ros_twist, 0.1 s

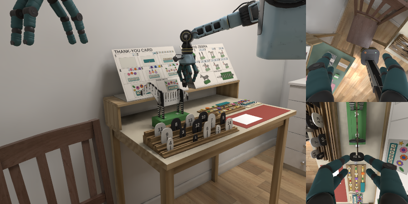R 472 -469 233, 0 1 -100, 86 -51 -1, 30, tips 19 -23 132, 19 23 132, -19 30 131, -19 -31 131. L 497 319 447, 0 0 -100, 0 -100 0, 112, tips 19 66 131, 19 -66 131, -19 -66 131, -19 66 131. Base. Camera 107 634 427, 45 -85 -26, -89 -45 -4

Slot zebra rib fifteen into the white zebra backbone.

right_twist: {linear: {x: -0.003, y: -0.004, z: -0.014}, angular: {x: 0.00, y: 0.00, z: 0.00}}
right_gripper: {position: 0.015}
right_thumb: {thumb_x: 0.000, thumb_y: 0.000, thumb_z: 0.000}
right_index: {index_x: 0.000, index_y: 0.000, index_z: 0.000}
right_middle: {middle_x: 0.000, middle_y: 0.000, middle_z: 0.000}
right_ring: {ring_x: 0.000, ring_y: 0.000, ring_z: 0.000}
left_twist: {linear: {x: 0.000, y: 0.000, z: 0.000}, angular: {x: 0.00, y: 0.00, z: 0.00}}
left_gripper: {position: 0.112}
left_thumb: {thumb_x: 0.000, thumb_y: 0.000, thumb_z: 0.000}
left_index: {index_x: 0.000, index_y: 0.000, index_z: 0.000}
left_middle: {middle_x: 0.000, middle_y: 0.000, middle_z: 0.000}
left_ring: {ring_x: 0.000, ring_y: 0.000, ring_z: 0.000}
cmd_vel: {linear: {x: 0.000, y: 0.000}, angular: {z: 0.00}}
